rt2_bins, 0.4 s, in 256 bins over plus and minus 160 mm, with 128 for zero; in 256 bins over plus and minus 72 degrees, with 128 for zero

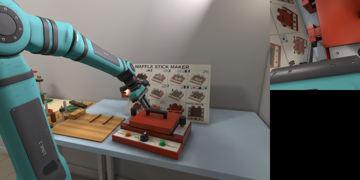R 478 -254 66, 7 -50 -86, -91 32 -26, 14. Camera -349 -310 368, 96 14 -24, 14 -99 -2

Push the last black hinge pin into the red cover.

0 128 129 129 128 128 128 188
